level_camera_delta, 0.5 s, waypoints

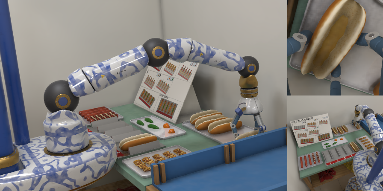R 329 582 1576, 1 100 -2, -41 2 91, 68, tips 0 -45 146, 33 21 145, -35 21 146. Base. Camera 609, -2 24 97, 100 9 0

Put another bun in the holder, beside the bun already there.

R501500498500500500471t500516498i489492497m512491497 B500500500
